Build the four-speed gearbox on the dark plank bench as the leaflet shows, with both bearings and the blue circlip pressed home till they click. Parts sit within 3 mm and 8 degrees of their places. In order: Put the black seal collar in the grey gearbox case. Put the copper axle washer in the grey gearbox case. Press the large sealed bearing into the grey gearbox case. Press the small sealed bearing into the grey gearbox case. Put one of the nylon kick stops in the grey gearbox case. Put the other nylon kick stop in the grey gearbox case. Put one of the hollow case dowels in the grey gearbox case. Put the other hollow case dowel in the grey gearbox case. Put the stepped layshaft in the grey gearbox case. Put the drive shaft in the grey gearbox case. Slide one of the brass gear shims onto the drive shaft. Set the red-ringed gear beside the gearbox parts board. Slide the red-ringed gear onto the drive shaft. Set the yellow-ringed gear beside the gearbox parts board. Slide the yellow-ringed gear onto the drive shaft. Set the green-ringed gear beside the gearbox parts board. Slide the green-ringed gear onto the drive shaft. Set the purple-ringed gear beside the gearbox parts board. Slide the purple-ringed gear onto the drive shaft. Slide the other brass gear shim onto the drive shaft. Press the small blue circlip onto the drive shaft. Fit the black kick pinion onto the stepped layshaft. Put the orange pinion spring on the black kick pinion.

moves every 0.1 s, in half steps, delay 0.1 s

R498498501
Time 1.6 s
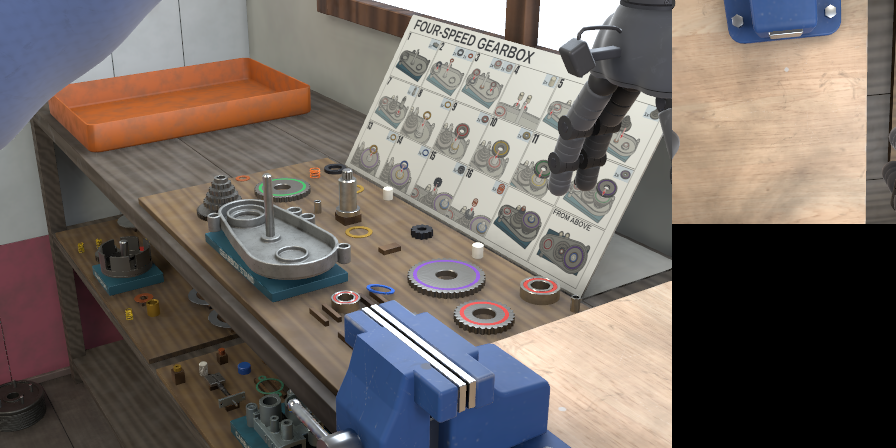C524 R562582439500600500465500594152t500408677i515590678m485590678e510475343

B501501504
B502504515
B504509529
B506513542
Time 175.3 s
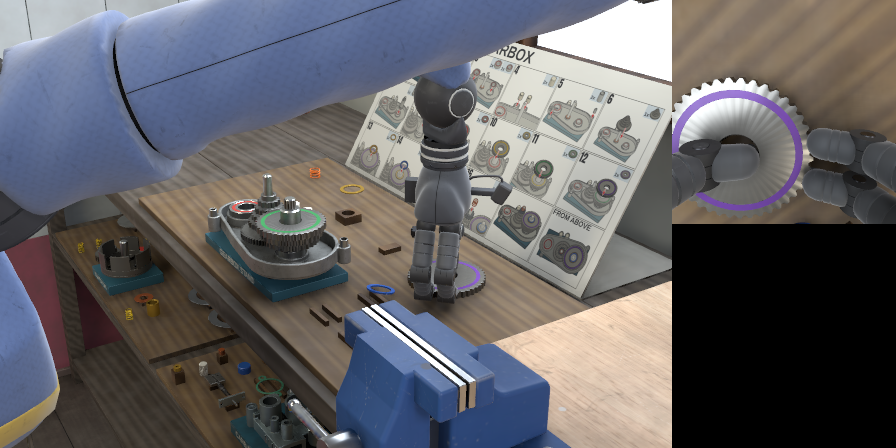C524 R532646527500600500471500404030t500472658i515524660m485524660e556520430

R496496499t500521489i500482492m500484493
R496472501
R492444508
R478416534500496500500t500522487
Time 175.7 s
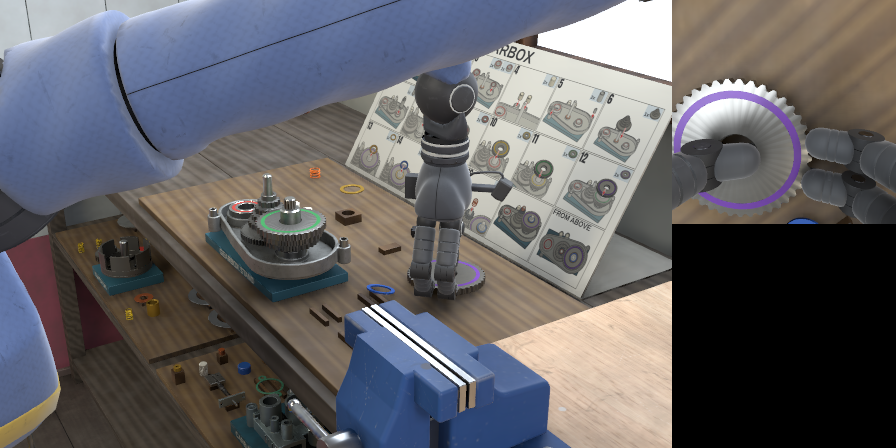C524 R532644527500600500471500404029t500472661i515523660m485523660e556519430

R461402563500490500500e480444551
R445420594500486498500e475444589
R437448613500484498500t500523484i500485493e474458613
R433474618500484500500e471474623
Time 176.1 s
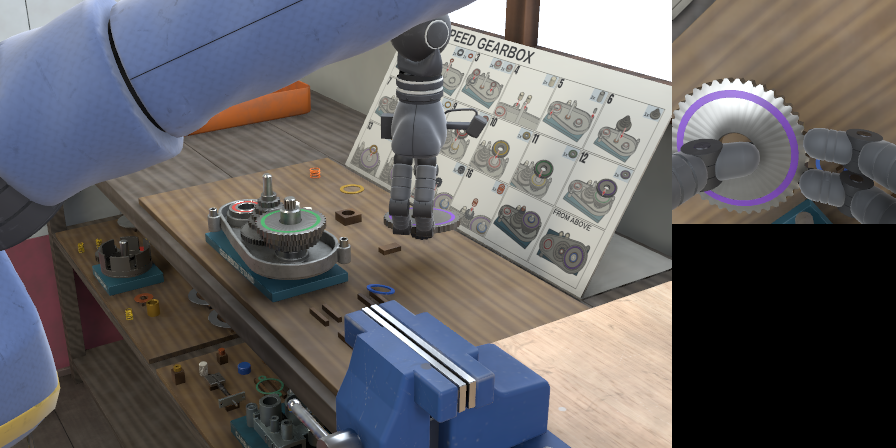C524 R523628541500600500478500402028t500472662i515522660m485522659e552508441

R433484620502484500500e469484624
R431492619502484500500e465490623
R432504616504484501500e464502621
R440534599504486499500e471522606
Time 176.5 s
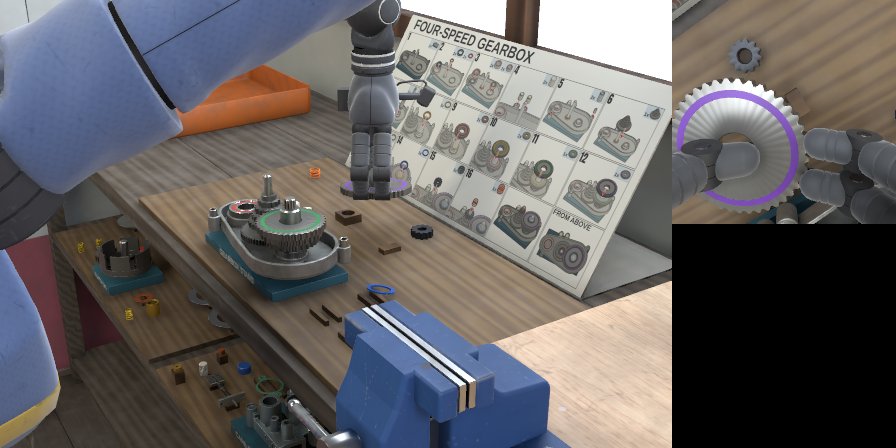C524 R509626567500600498490498401028t500472662i515522660m485522659e544503469

R456562574504488499500e482540588
R476568540t500523483m500487494e497548555
R493554513504498501500e510542521
R499528498e510526502
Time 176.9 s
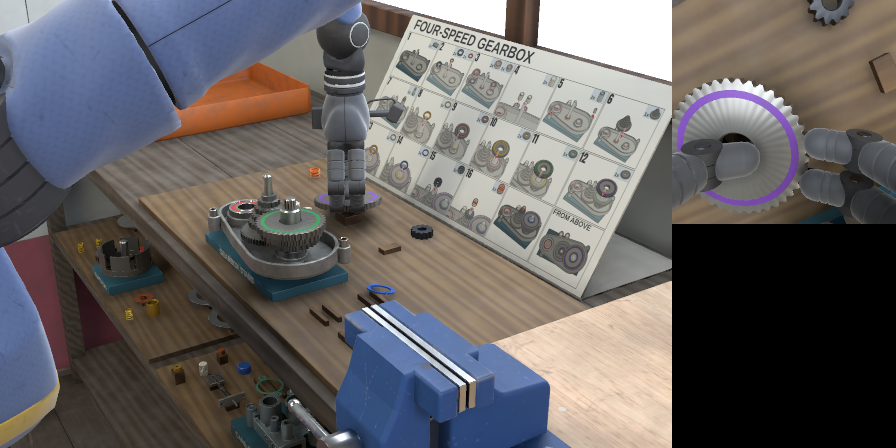C524 R502639580500600498497498400028t500472662i515522660m485522659e539509489

hold
R499498498
hold
R498500500t500518489i500488494m500489495
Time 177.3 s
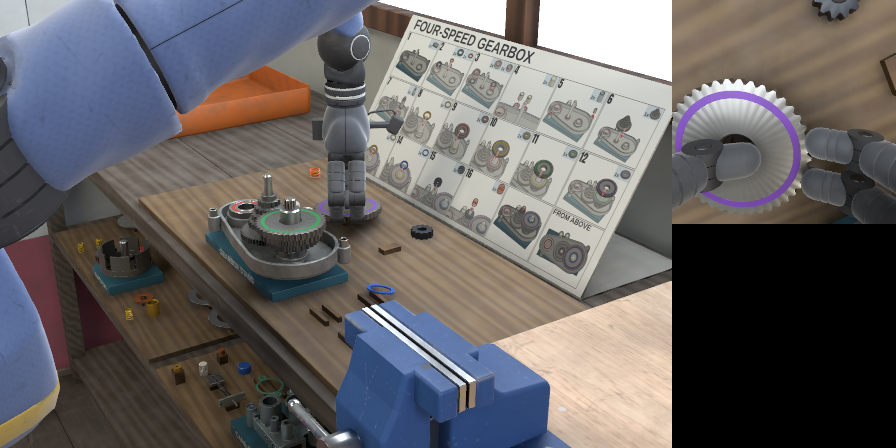C524 R502642580500600500497500400028t500473660i515523661m485523660e540511489

Rt500506497i500495499m500496499
Rt500499501i500500499m500500499
Rt500497501i500502500m500502500
Rt500496500i500504500m500503500
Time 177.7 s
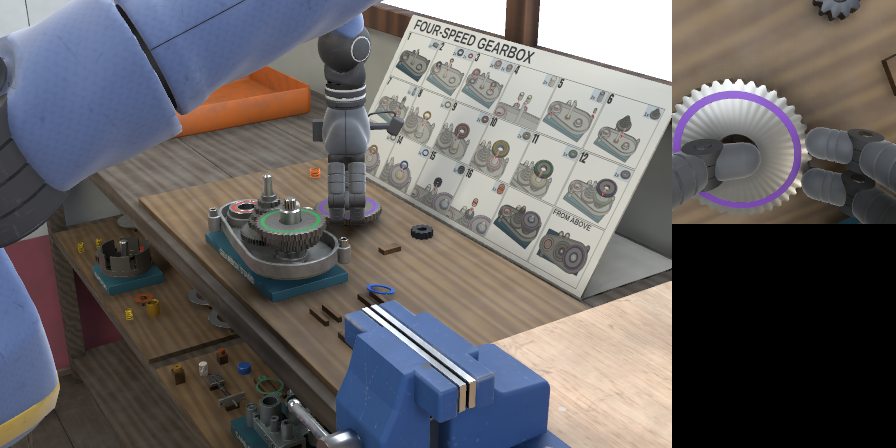C524 R502642580500600500497500400029t500472661i515523661m485523660e540512489

Rt500494499i500505500m500505500
Ri500505500m500505500
Rt500499498i500503499
R498494501t500501499
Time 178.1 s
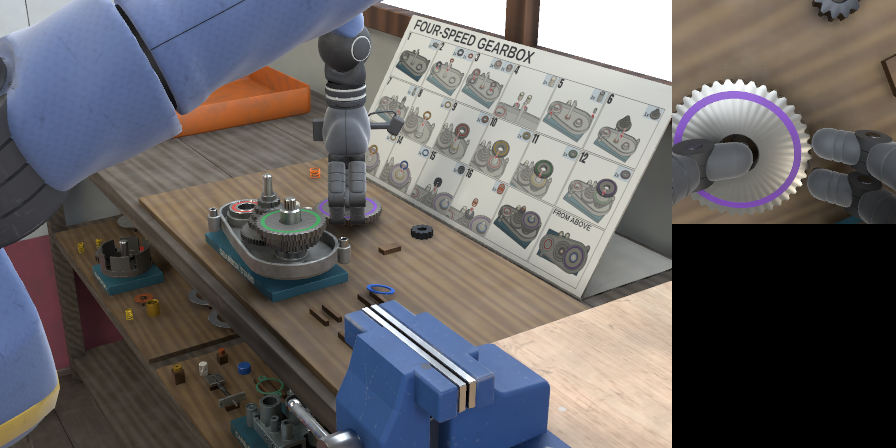C524 R502642580500600500497500400040t500467660i515529661m485528660e540512489

R497474505500510500500t500502499
R497456514500522500500
R498460534500534498500
R498478551500538498500
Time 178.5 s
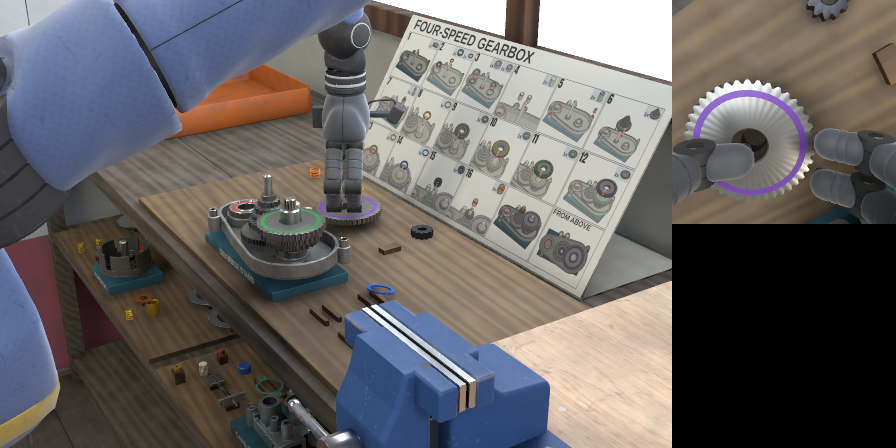C524 R502636582500600500486500401039t500468659i515529660m485530660e539510488

R497492540500526500500
hold
hold
hold
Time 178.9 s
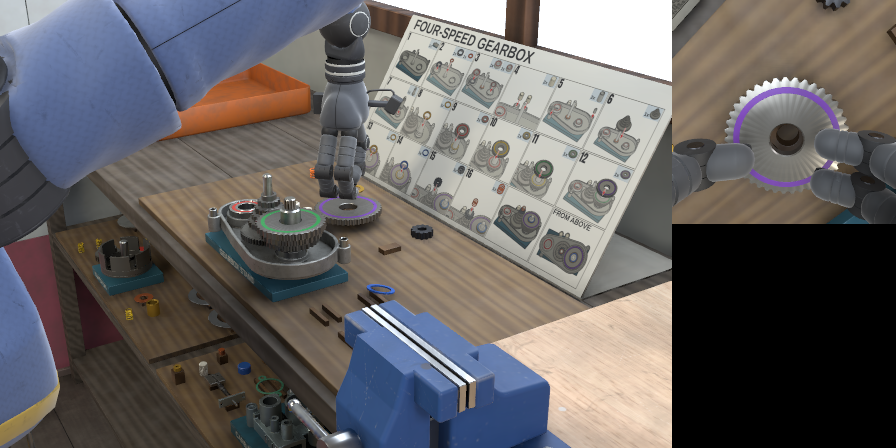C524 R502635589500600500471500404039t500468659i515529660m485530660e537511493

hold
hold
Rt500494502i500509505m500508505
Rt500491510i500517517m500517517
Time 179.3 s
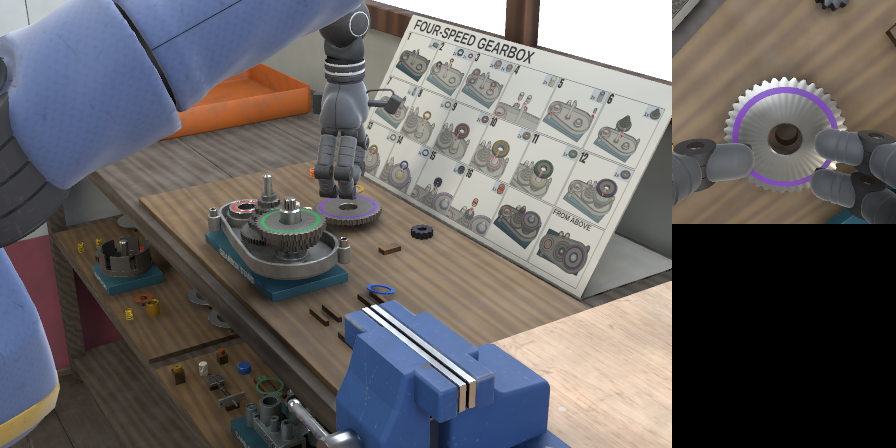C524 R502635589500600500472500404039t500468659i515529660m485530661e537511493

Rt500477517i500519515m500519515
Rt500474515i500521511m500522511
Rt500477508i500519504m500519504
hold
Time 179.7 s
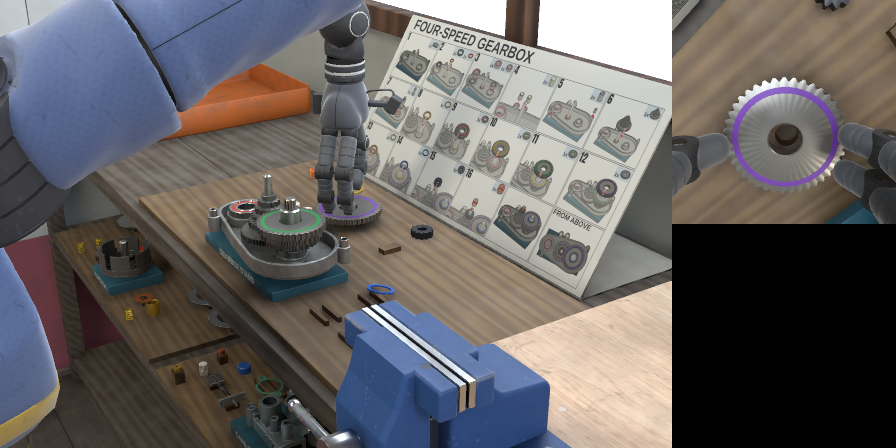C524 R502635589500600500472500404087t500444676i515553677m485553677e537511493

hold
Rt500498499
R498502500t500499500
R498510500
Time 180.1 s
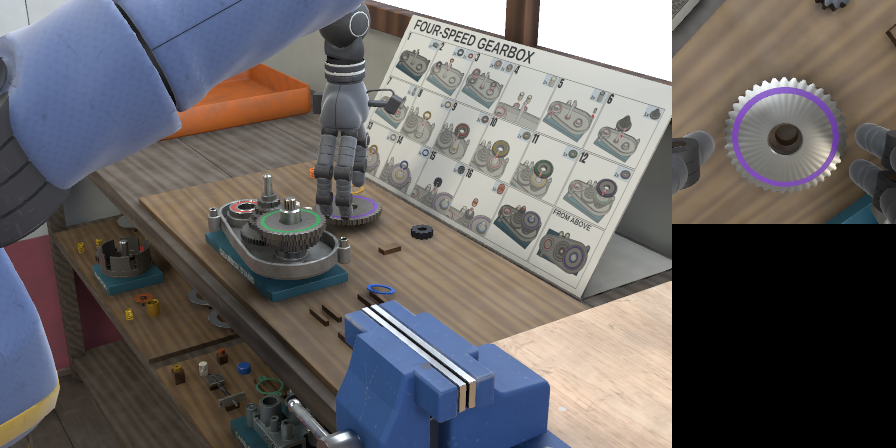C524 R502635589500600500472500404106t500435676i515563678m485563678e537511493

R496516499
R496518499e498508510
R498516500e498508510
R498516500
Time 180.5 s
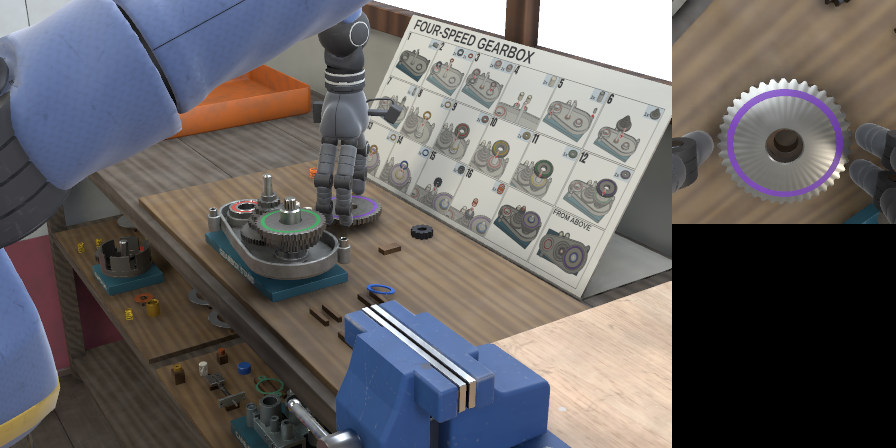C524 R502639589500600500472500404107t500434677i515564678m485564678e537512494

R498512500500500500500
hold
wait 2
Rt500506500i500495500m500496500
hold
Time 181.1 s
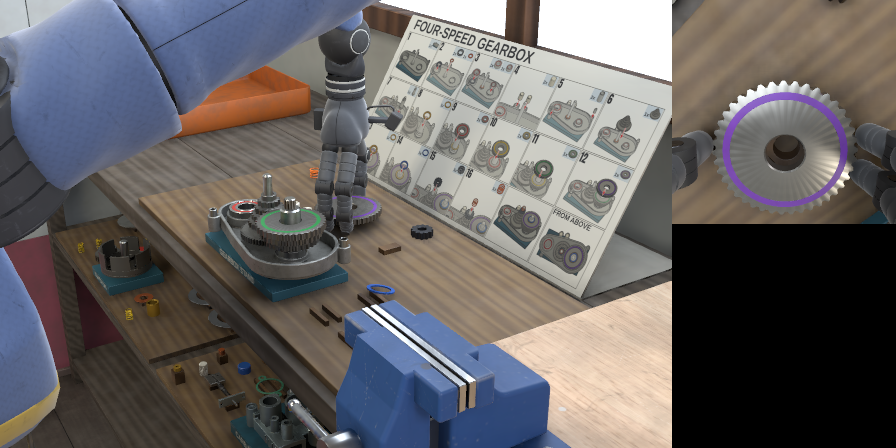C524 R502641589500600500472500404107t500434677i515564678m485564678e538514495

Ri500495500m500496500
Rt500498500i500495500m500496500
Ri500499500m500496500
Rm500495500
Rt500503500i500497500m500499500
Rt500510500i500492500m500494500
Rt500516500i500487500m500489500
Rt500517500i500486500m500487500
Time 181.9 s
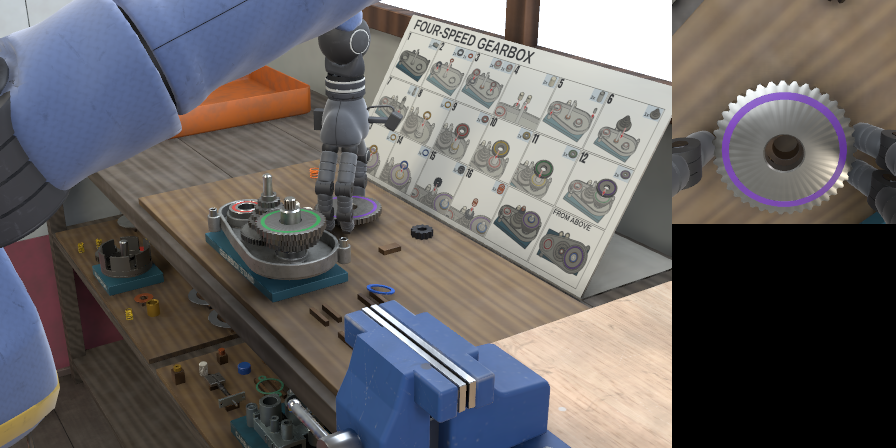C524 R502641588500600500472500404097t500439677i515558678m485558678e538514495

R496486499t500517499i500485499m500486499
R495464497m500486499
R491434486
R485410468
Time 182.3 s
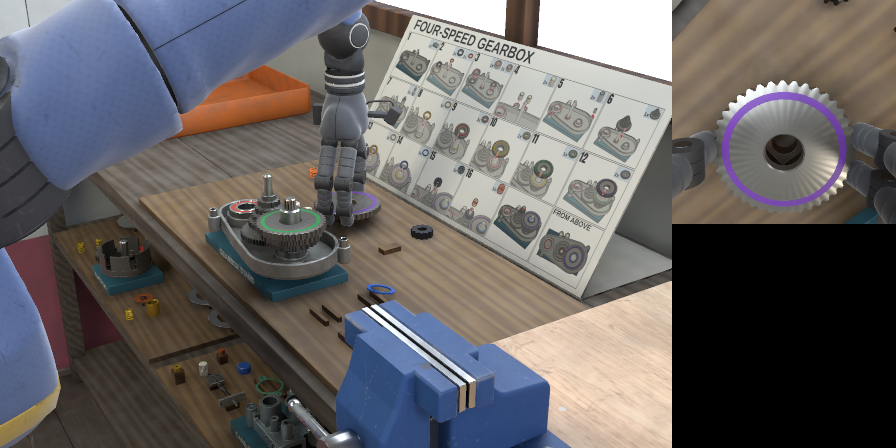C524 R501637588500600500472500404095t500439677i515557678m485557678e537513494

R476398445e501444445
R466404426e503446435
R461416413e509456428
R460428407e509464426
